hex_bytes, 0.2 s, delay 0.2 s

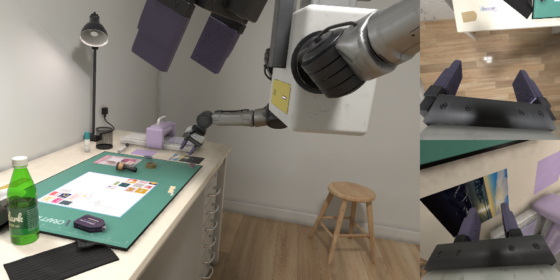R -78 438 1532, -45 88 12, -86 -47 23, 40. L -26 1 353, -38 91 17, 46 3 89, 94. Base. Camera 1235, 2 24 97, 100 -7 0

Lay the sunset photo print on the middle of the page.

8047D4849800800800941800800800800800800000800800800
